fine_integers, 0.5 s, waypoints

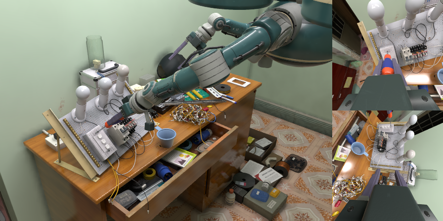R 439 96 431, 43 57 -69, 75 19 63, 42. L 408 467 334, 73 13 -67, 5 -99 -14, 25. Camera -317 1025 909, 56 -65 -51, -75 -66 0
43883,9626,43088,15525,23804,12050,4242,40759,46721,33390,-27418,239,-11925,2524

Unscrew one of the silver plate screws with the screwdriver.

43934,9617,43112,15520,23804,12044,4242,40822,46765,33224,-26647,-18026,-13427,0
